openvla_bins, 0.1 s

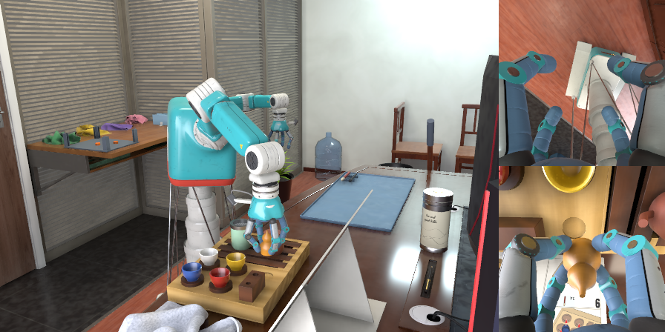R 42 188 1016, 3 96 26, 93 -13 35, 32, tips 0 -22 122, 23 0 122, 0 23 122, -23 0 122. L 145 -94 2051, 3 96 27, 94 6 -33, 68, tips 0 41 123, 41 0 123, 0 -41 123, -41 0 123. Base. Camera 564, -3 -96 -26

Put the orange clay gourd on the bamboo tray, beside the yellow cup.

127 138 130 128 128 128 36 128 128 128 128 128 128 128 128 128 128 128 128 128 128 128 128 128 128 138 128 128 128 128 128 128 128 128 128 128 128 128 128 128 128
